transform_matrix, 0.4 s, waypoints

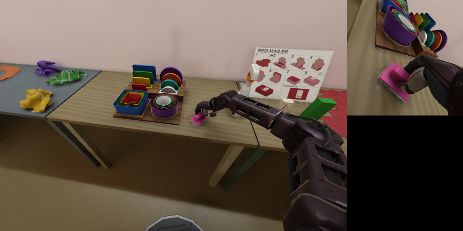R 597 -206 30, 4 3 -100, 82 58 5, 20, tips 14 23 104, 17 56 105, 3 56 105, -11 55 103, -24 53 92. Base. Head -6 45. Camera 132 -11 519, 70 -7 -71, -11 -99 0
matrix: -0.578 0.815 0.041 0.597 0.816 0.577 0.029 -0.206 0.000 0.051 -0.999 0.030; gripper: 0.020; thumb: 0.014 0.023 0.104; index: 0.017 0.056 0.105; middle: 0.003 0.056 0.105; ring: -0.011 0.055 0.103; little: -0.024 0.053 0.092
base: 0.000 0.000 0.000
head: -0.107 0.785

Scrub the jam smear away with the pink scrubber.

matrix: -0.577 0.815 0.042 0.595 0.817 0.577 0.029 -0.195 -0.001 0.051 -0.999 0.026; gripper: 0.005; thumb: 0.013 0.048 0.094; index: 0.017 0.041 0.100; middle: 0.004 0.049 0.102; ring: -0.010 0.050 0.101; little: -0.023 0.053 0.092
